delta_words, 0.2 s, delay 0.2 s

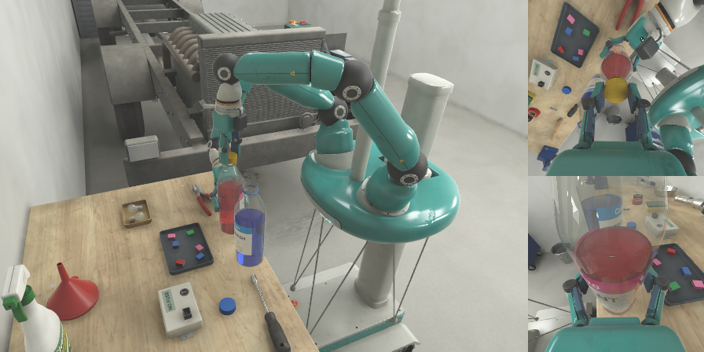R -76 670 844, 25 32 -92, -97 0 -26, 75. L -78 506 853, 0 100 0, 56 0 83, 38. Camera 759, 2 56 83, 100 -3 0

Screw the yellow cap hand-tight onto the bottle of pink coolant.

R right 0 tipaway 0 close 8 L down 2 cw 26 close 8
